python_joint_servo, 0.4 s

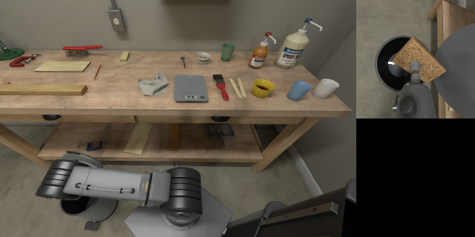R joints -39 76 -9 82 9 -20 148, 604 322 486, 63 27 -73, 73 -52 44, 0. Torso joints 301. Base. Camera -8 94 1354, 44 -49 -75, -74 -67 0
arm.servo_j([-0.687, 1.323, -0.155, 1.436, 0.158, -0.352, 2.575])
arm.gripper.move(0.000)
torso.move(0.301)
base.move(0.000, 0.000, 0.000)

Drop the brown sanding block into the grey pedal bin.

arm.servo_j([-0.689, 1.313, -0.157, 1.445, 0.158, -0.352, 2.576])
torso.move(0.268)
